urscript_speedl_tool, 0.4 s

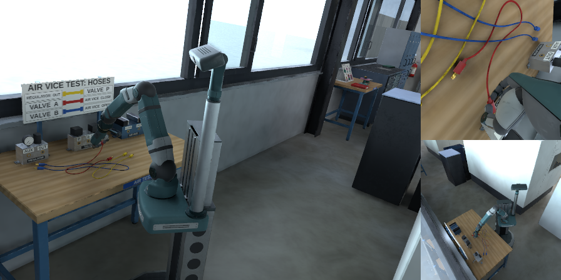R -486 803 1766, 9 63 77, -74 56 -38, 4, tips 18 33 106, 18 59 107, 6 45 63. Base. Camera 861, 5 36 93, 99 -15 0

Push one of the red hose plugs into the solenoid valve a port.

speedl(in_tool([-0.029, -0.023, 0.019, -0.05, -0.23, -0.69]), a=5)
rq_move(252)
set_thumb([0.000, 0.000, 0.000])
set_index([0.000, 0.000, 0.000])
set_middle([0.000, 0.000, 0.000])
set_base([0.000, 0.000, 0.000])
